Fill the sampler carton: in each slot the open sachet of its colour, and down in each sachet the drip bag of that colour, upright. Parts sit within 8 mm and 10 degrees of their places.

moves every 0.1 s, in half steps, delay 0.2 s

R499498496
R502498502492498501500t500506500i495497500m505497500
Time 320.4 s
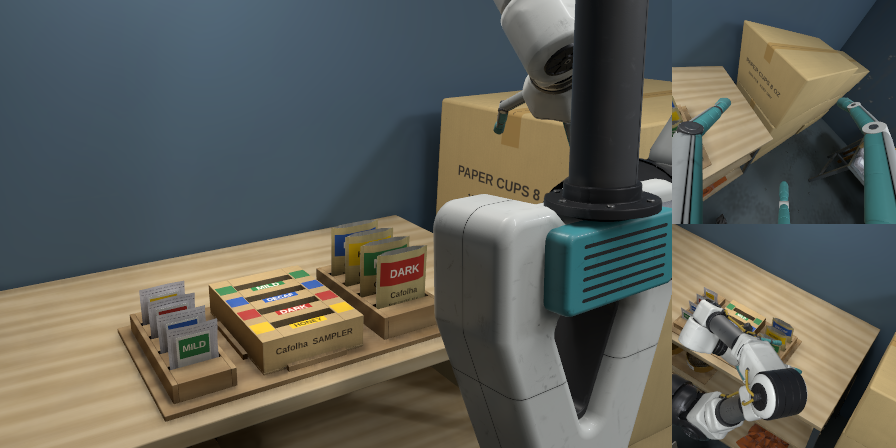C520 R582550481536554576589504455175t500404700i583548700m417548700e635474440

R508498511476492503500t500512500i490494500m510494500
R513498518464486505500t500512500i490494500m510494500
R516500526459482508500t500511500i491495500m509495500
R514500526459478508500t500511500i490495500m510495500e601604545
R510502527461474509500t500511500i491495500m509495500e593602528
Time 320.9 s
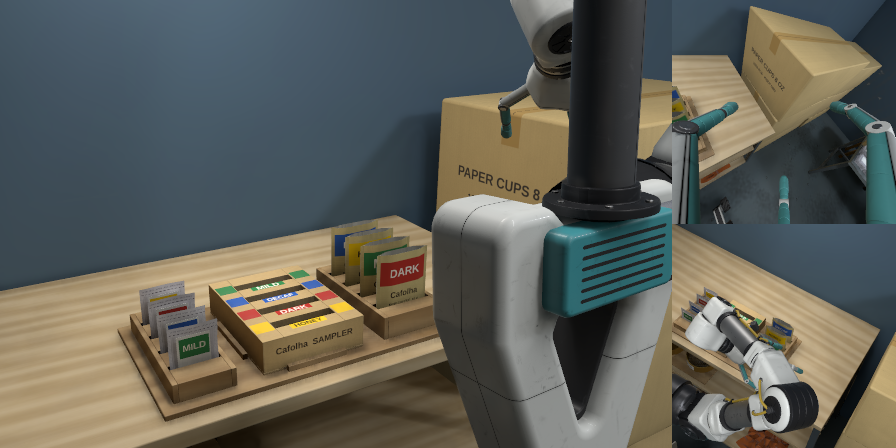C520 R583551482532563570591500458153t500417700i572541700m428541700e642480444

R504502526463468511500t500511500i491495500m509495500e585600517
R501504524467466513500t500511500i491494500m509494500e576604524
R499502520475470511500t500511500i491494500m509494500
Rt500511500i490494500m510494500
Rt500511500i490495500m510495500
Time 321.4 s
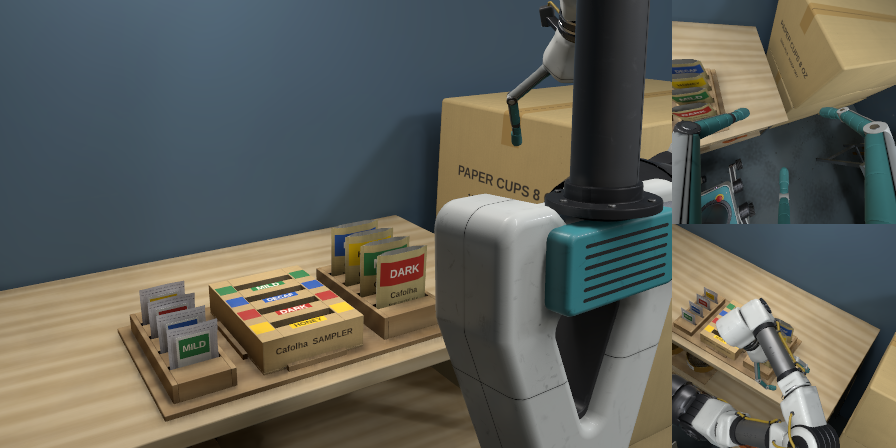C520 R584553487514582555597499477117t500436700i557533700m443533700e660499450

Rt500510500i490495500m510495500
Rt500506499i492496499m508496499
R497498496t500520497i475485496m525485496
Rt500503500i497498500m503498500
Rt500495501i506503501m494503501
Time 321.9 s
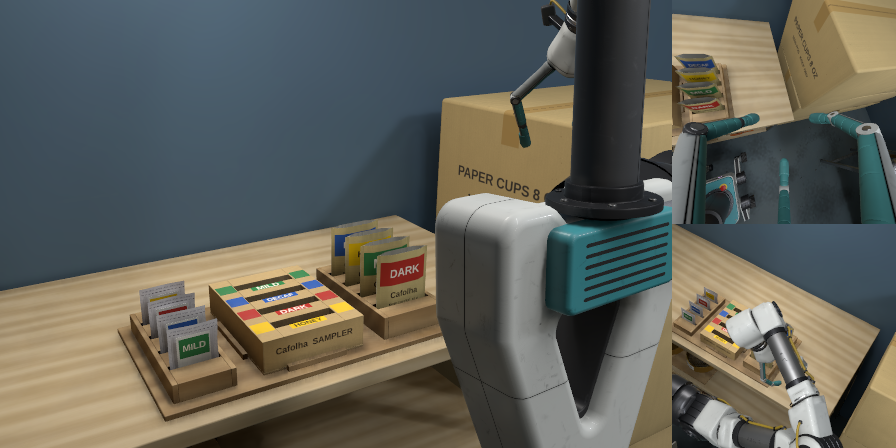C520 R583554488509585553598500483082t500452699i541524699m459524699e663505453

R497496494
Rt500496500
hold
hold
hold
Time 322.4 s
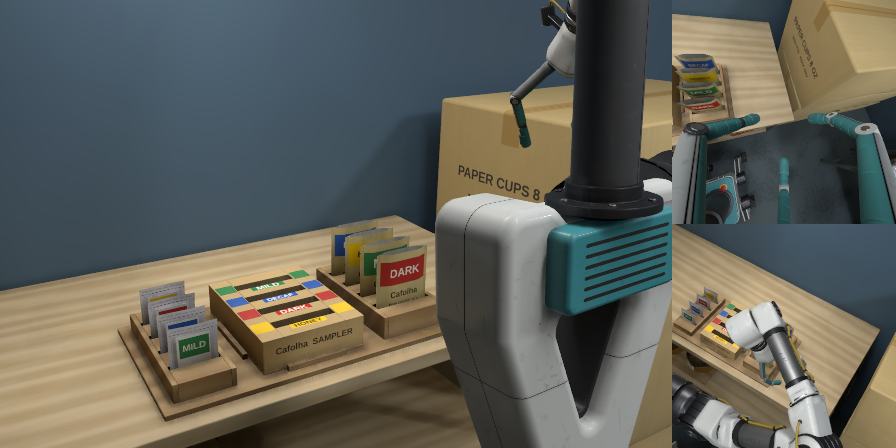C520 R583554488509584553598500483084t500452699i542524699m458524699e663505453

hold
R499498496498498500500
R500500498494496501500
R498502502490490503500e519534505
R499504508486484504500e525546507
R498508512483476508500e531562508
R494510515479468511500e536576513
R489514520478458515500e537592519
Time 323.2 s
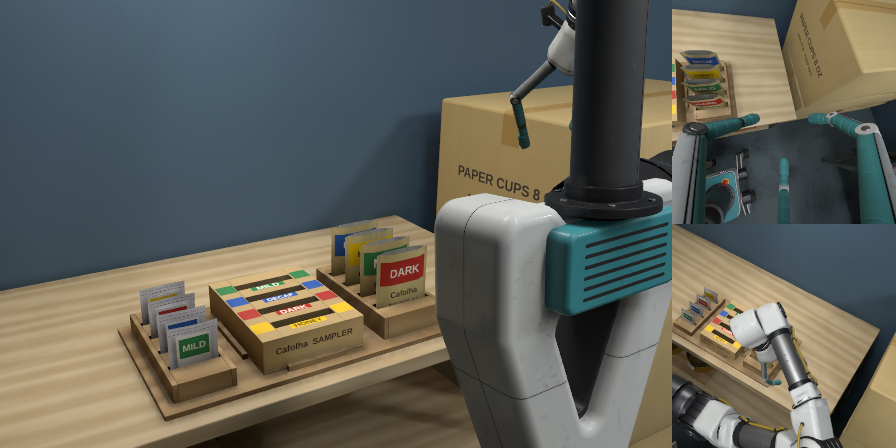C520 R583554488506587549599500487084t500451699i542524699m458524699e665508453

R483516525476450517500e536602525
R474518528479442523500e531616532
R466520533481434527500e522624539
R452522535484426530500e515632548
R440520536488418534500e500638561
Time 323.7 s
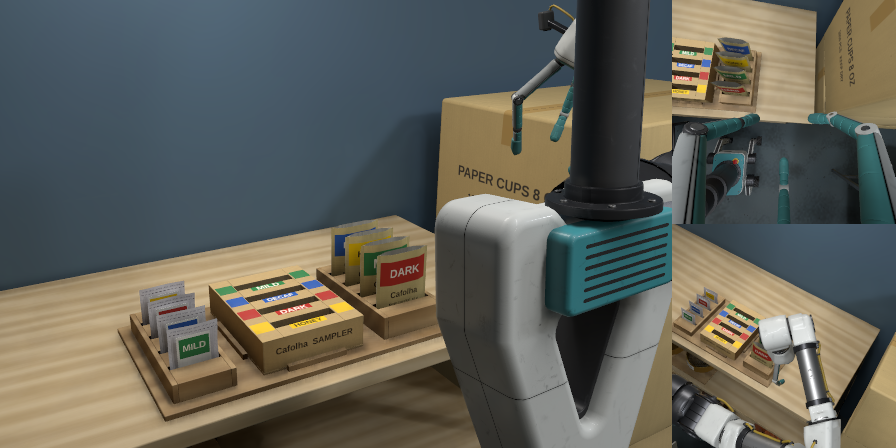C520 R579558492485593534598510514084t500451699i542524699m458524699e671523456

R427520538495414537500e483636571
R412516538503410540500
R398514536510408543500e449628588
R385508532516408544500e429626599
R368504526520408546500e408622611
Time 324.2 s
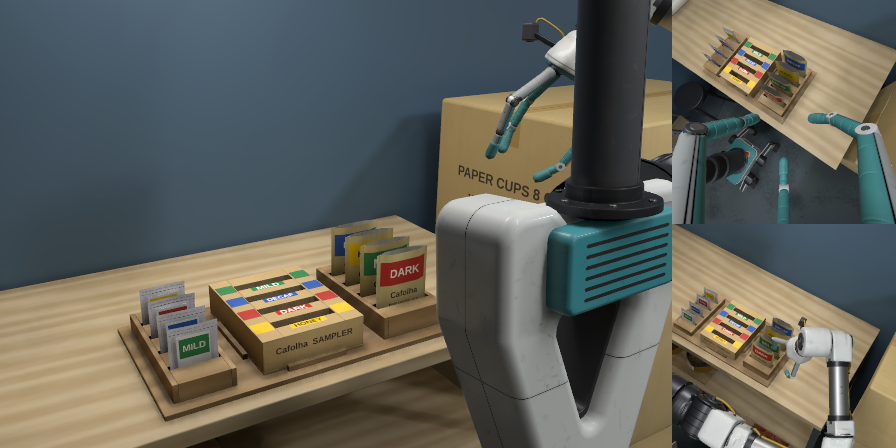C520 R566562498452587509572534561084t500451699i542524699m458524699e672545465

R354502522526410545500e406582596
R358500509528418543500e414550576
R364498496532424540500e414534568
R368498494531430538500e414522562
R373500489531436534500e417510556
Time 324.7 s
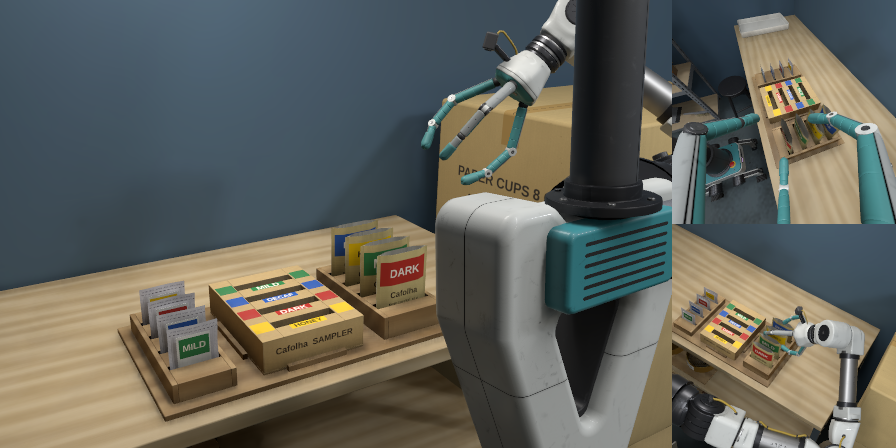C520 R541563502431570482512536593084t500451699i542524699m458524699e655566485

R385498484530444530500e420502549
R399500482528452526500e431502540
R413498482525460523500e438498533
R429500483521468517500e451496525
R445498485516478514500e464494517
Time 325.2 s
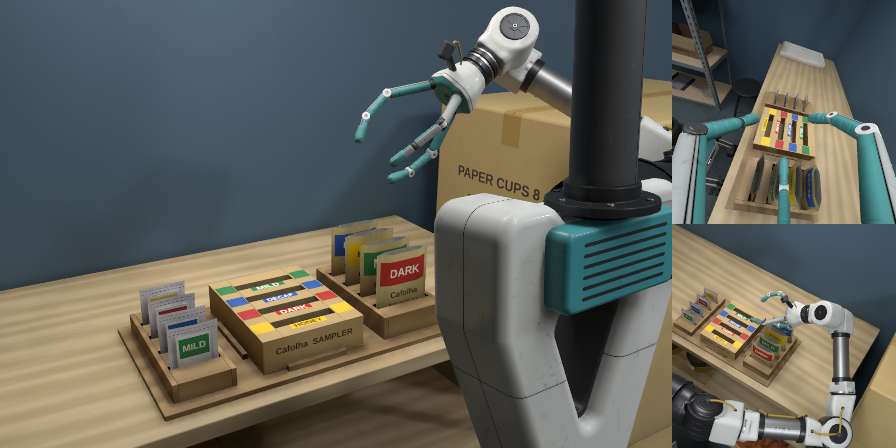C520 R516563499428560464465514593084t500451699i542524699m458524699e637568497

R464498489511486509500e477494511
hold
hold
hold
R499498496
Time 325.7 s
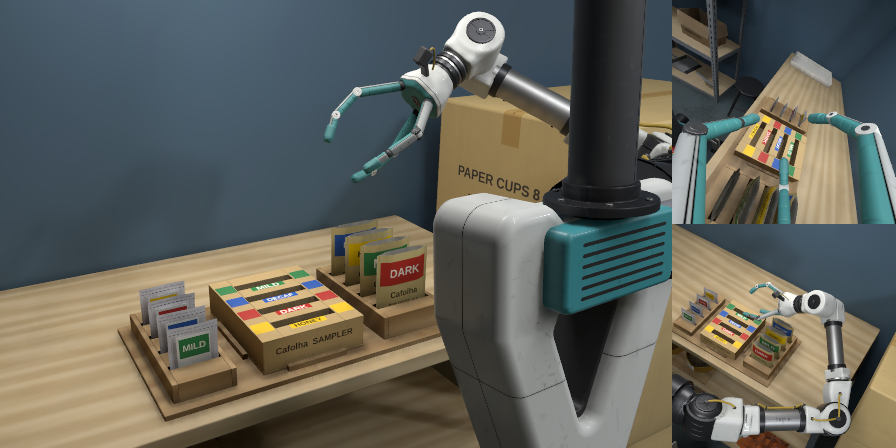C520 R506563497429557459450500586084t500451699i542524699m458524699e629567501

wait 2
R508510499t500505500i496498500m504498500
R520526501t500511500i491495500m509495500
R539550505t500512500i490494500m510494500
R556572509t500512500i490494500m510494500
R566586511t500512500i490494500m510494500
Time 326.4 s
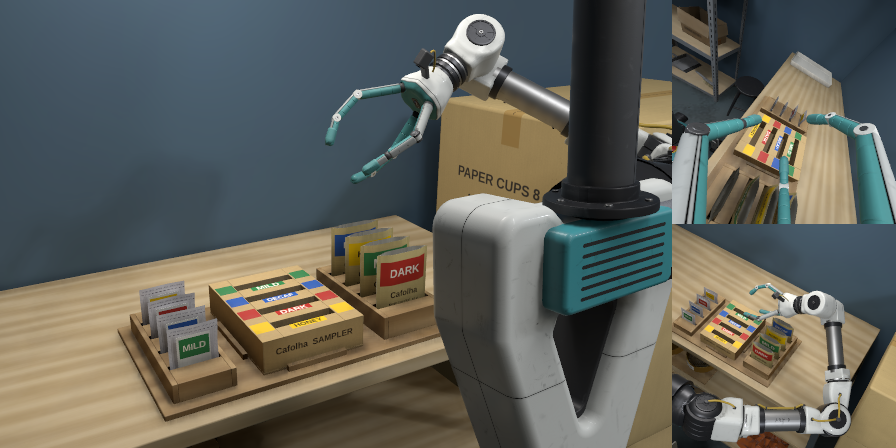C520 R507564497429557459450500586074t500457699i538522699m462522699e630567500

R572594512502500498500t500504499i494497499m506497499
R572594512t500517495i478488493m522487493
R568590511t500502500i497499500m503499500
R554572509t500509499i490494498m510494498
R539552505t500494503i508505504m491505504
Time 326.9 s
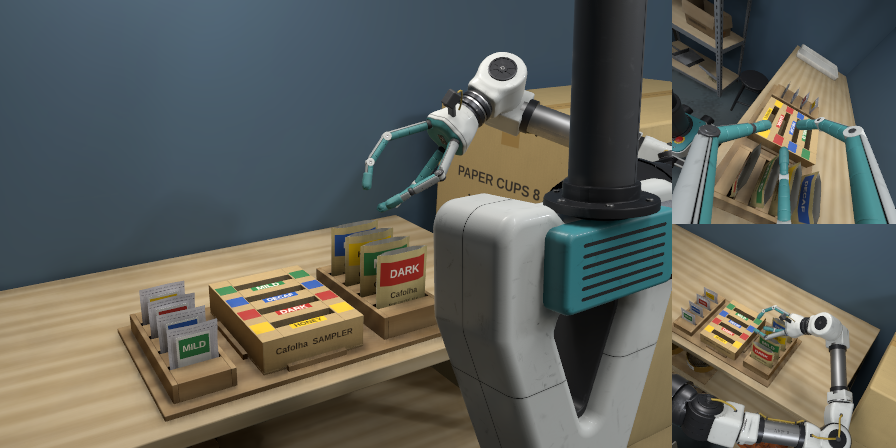C520 R519581500429558459450500586035t500475698i520512697m480512697e644571492

R522530501i506503502
Rm493504502
hold
hold
hold
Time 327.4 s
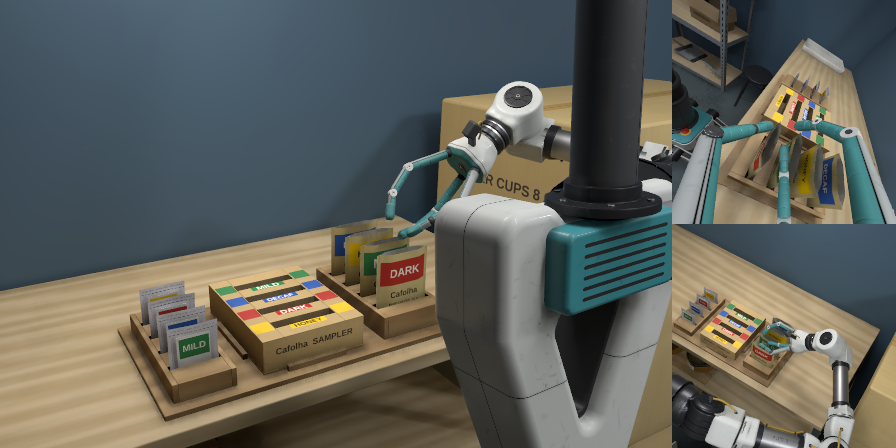C520 R527591501430558459450500586038t500474700i522513699m478513700e652572486

R500512498e504496497
R499530496
R499550496
R499562494
R497562496
R497554496
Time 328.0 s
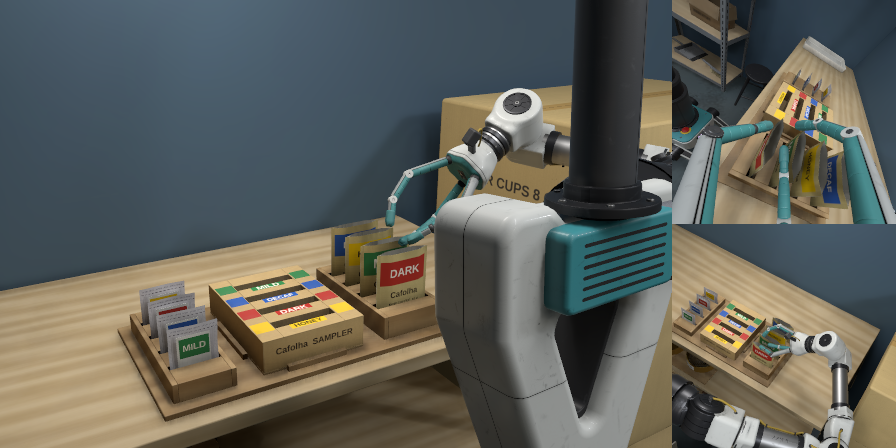C520 R527595501430558459450500586039t500474700i522513699m478513700e653572485

R499536496
hold
hold
hold
hold
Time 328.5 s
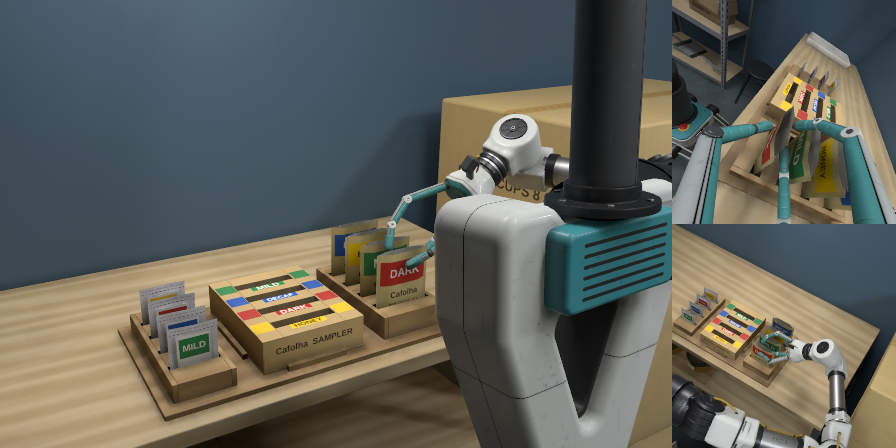C520 R527605501430558459450500586039t500474700i522513699m478513700e654574484

Rt500506500i495497500m505497500
Rt500512500i490495500m510494500
Rt500507500i494497500m506497500
Rt500505498i494496498m506496498
Rt500508496i491493496m509494496
Rt500511496i489492495m511492495
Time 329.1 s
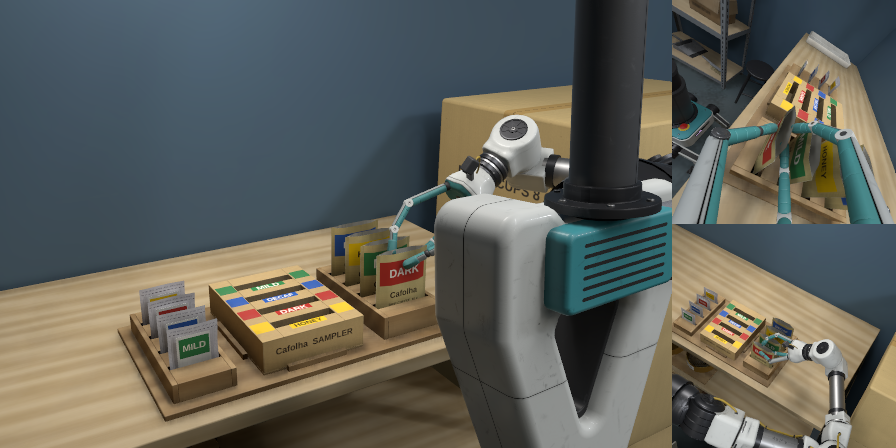C520 R527606501430558459450500586023t500482700i515510700m485510700e654574484

R498486498i492493497m508493497
R498468498t500511497i496493499m504493499
R498438498t500512496i499493499m501493499
R500408498t500511497i500493499
R499384496
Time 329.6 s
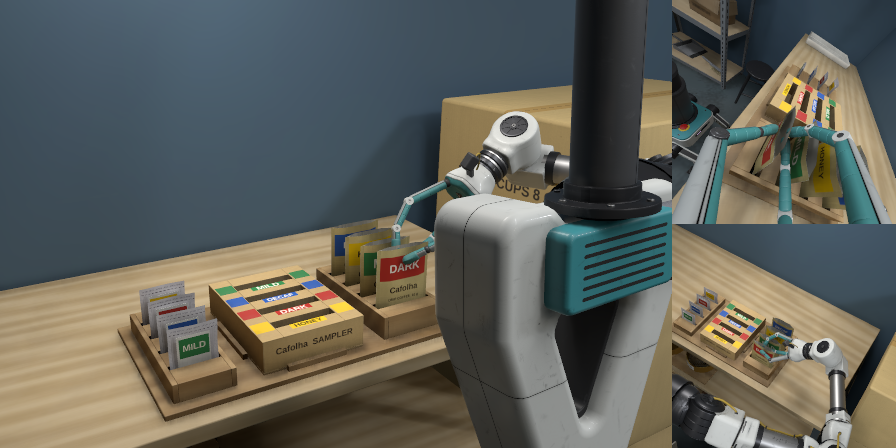C520 R527603501430558459450500586011t500485698i507507697m492507697e653574484

R499368496e481472521
R489366493500500498500t500510497i500492499m500492499e470474528
R472368490e453476539
R443388480501498496500
R409416470503496492500
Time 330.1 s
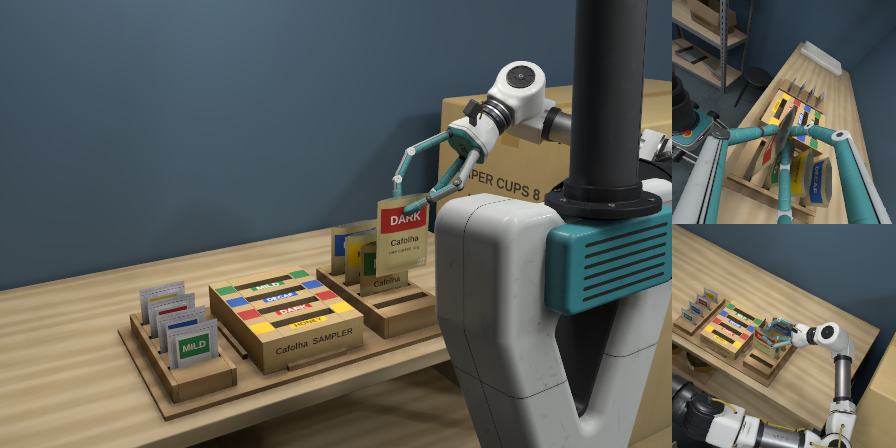C520 R527581501430559459450500586010t500485698i508506697m492506697e650569488

R384448463505496489500t500509497i500493499m499492499
R369472459506496487500
R365486456506496487500e370482556
R365490456506496487500t500510497i502493499m499493499
R365500456506496487500
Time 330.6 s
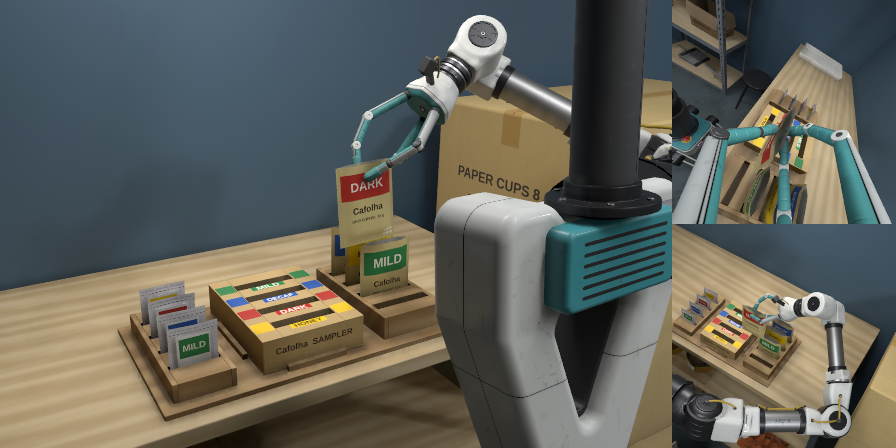C520 R508568496435564459448502585010t500484698i508505697m492505697e630567500

R367510458506496487500
R382536462506498487500
R409570470
R443590480
R472592488
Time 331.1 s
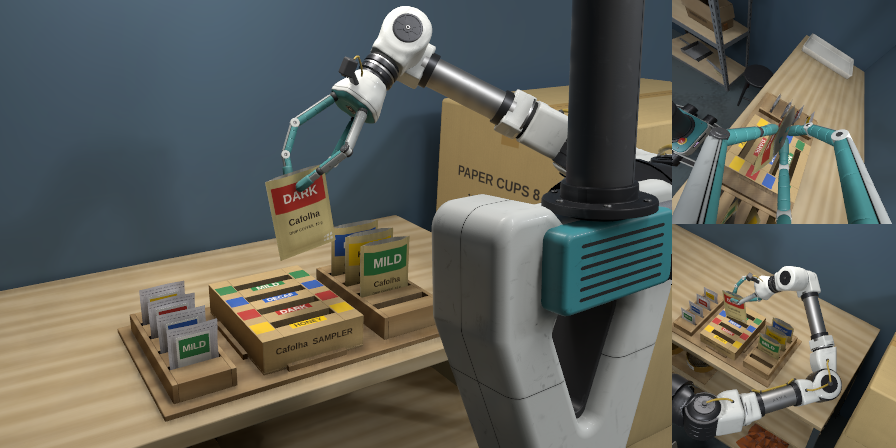C520 R483571488443571459445504584010t500484698i508505697m492505697e603563508

R491570493
hold
R499516496
R499504496
hold
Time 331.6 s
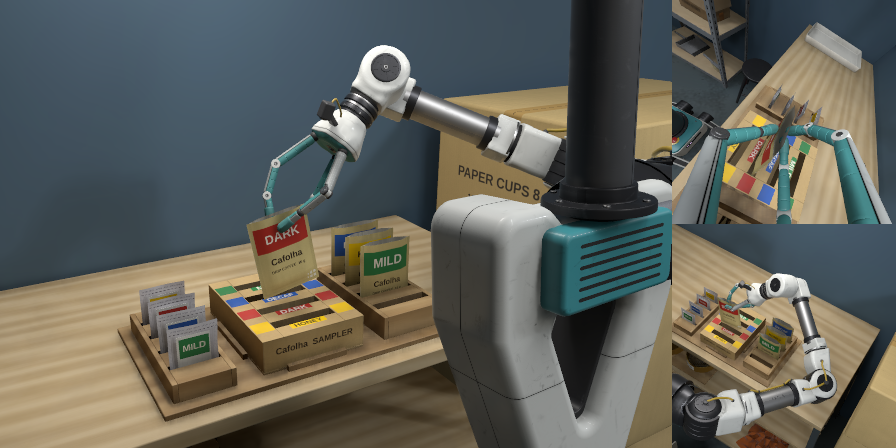C520 R477585487443572460446504584010t500484698i508505697m492505697e599569508

hold
R499514496502500502500e510502499
R497530494
R495536493504500501500
R491532493502500502500
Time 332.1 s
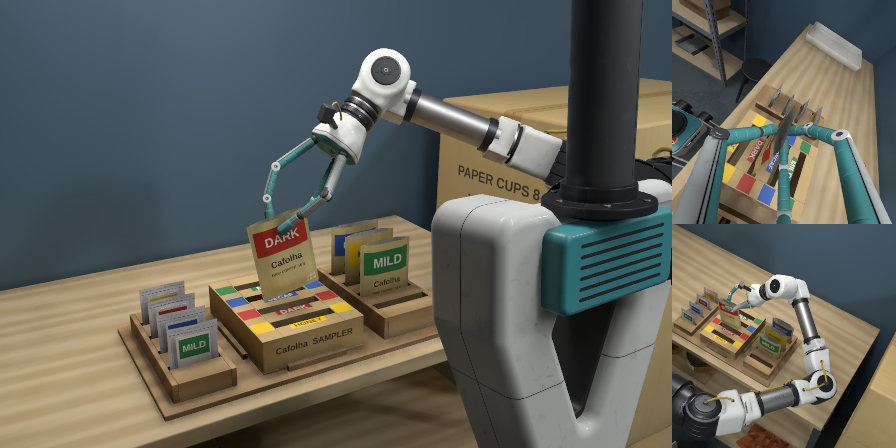C520 R477587487443572460446503584010t500484698i508505697m492505697e600570508

R493526493
R497526496499500504500
R508532501495500509500
R517542508492500513500
R524548511488500518500
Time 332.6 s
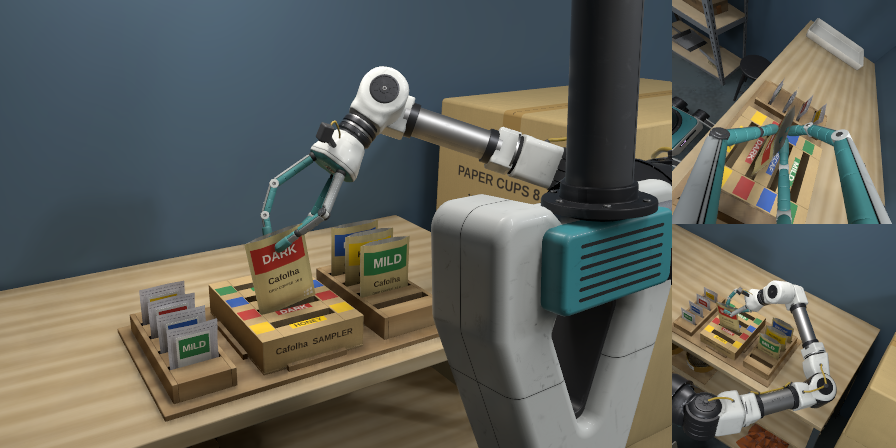C520 R476593486442571461446501584010t500484698i508505697m492505697e601572507

R524552513489500520500
R519548509490500517500
R513540506492500513500
R508526501495500509500t500511496
hold
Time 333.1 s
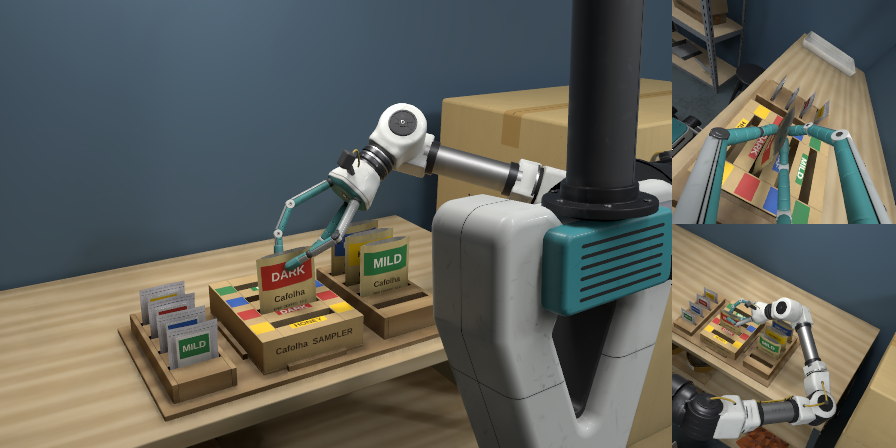C520 R480602488434561456445501584010t500484698i508505697m492505697e611583504

hold
hold
hold
Rt500506499i501497500m499497500
Rt500499500i500500501m500500501
Ri501500500m499500500
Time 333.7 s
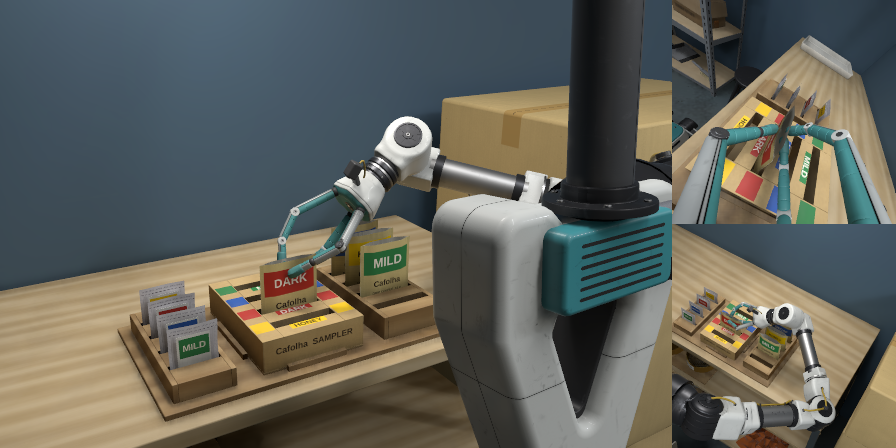C520 R481605488432559455445501584010t500484698i508505697m492505697e613586502

Rt500499500i502500500m498500500
Rt500499499i503501499m497501499
Rt500498500i503501500m497501500
Rt500492500i511506501m488506501
Rt500491501i511506502
Rt500495501
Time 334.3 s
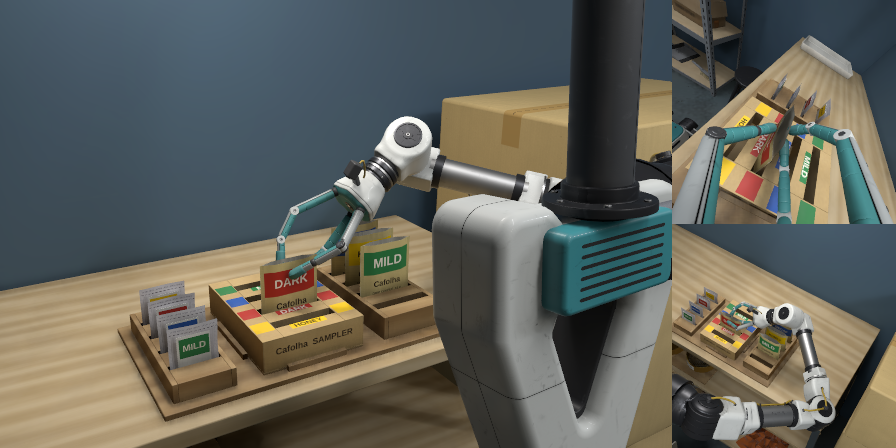C520 R481605488432559455445501584018t500480698i511507697m489507697e613586502

Rt500500501m497502501
R502486500t500502500
R508464503
R524436513
R541414523i501500500
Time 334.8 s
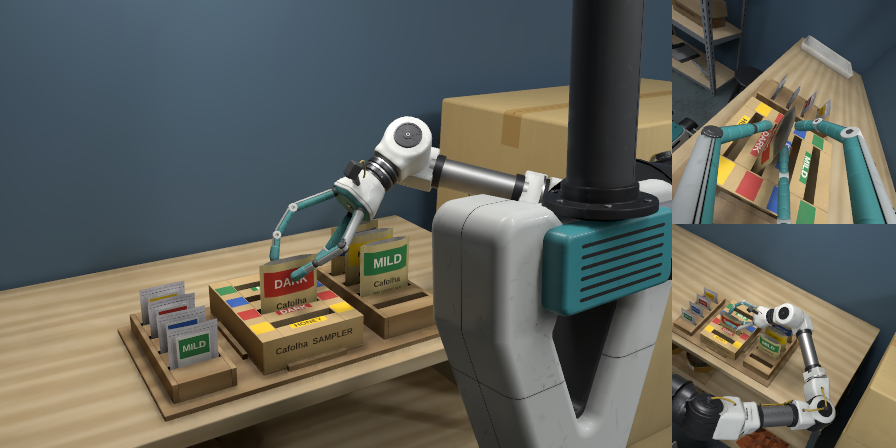C520 R481605488433559455445501584039t500473700i522513699m478513699e613586502

R568418537500502500500
R592444550500504502500e574470484
R611474561e593476473
R622494566500504502500
R625500570500504502500
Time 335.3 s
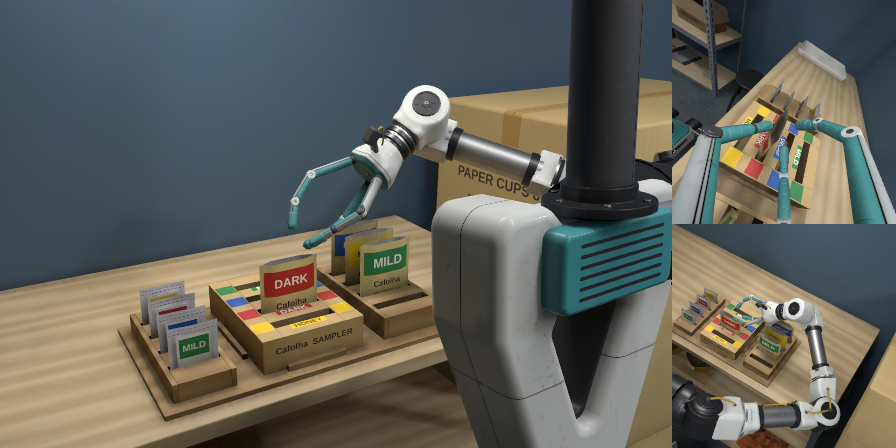C520 R490591494432558456446501584039t500474699i522513699m477513699e619580502

R620502568
R607502558500504500500
R583500545
R554500529500502500500
R528500514
